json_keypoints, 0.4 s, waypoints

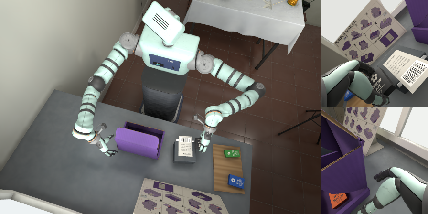R 657 -131 906, -49 34 -80, 83 44 -33, 79, tips 13 -7 104, 18 84 106, 4 85 105. L 524 321 911, 5 -2 -100, -99 -15 -4, 54, tips 13 -4 105, 18 -70 105, 3 -70 105. Base. Camera 836 124 1863, -44 -7 -90, -27 96 6
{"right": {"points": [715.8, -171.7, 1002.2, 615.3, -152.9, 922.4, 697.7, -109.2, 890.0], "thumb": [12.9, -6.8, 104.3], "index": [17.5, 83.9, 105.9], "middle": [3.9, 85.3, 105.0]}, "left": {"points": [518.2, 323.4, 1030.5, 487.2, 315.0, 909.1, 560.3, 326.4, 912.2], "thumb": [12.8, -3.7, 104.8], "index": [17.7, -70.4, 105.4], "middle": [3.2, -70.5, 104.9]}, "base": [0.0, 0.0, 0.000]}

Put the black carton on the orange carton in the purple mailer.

{"right": {"points": [715.9, -172.2, 1002.2, 615.4, -153.2, 922.4, 697.8, -109.5, 890.0], "thumb": [13.1, -6.8, 104.3], "index": [17.7, 84.5, 105.4], "middle": [3.9, 85.1, 105.0]}, "left": {"points": [503.2, 168.8, 1035.7, 477.8, 162.9, 914.8, 536.8, 167.4, 916.7], "thumb": [12.9, -14.0, 104.8], "index": [17.5, -64.7, 104.6], "middle": [3.3, -65.8, 104.3]}}
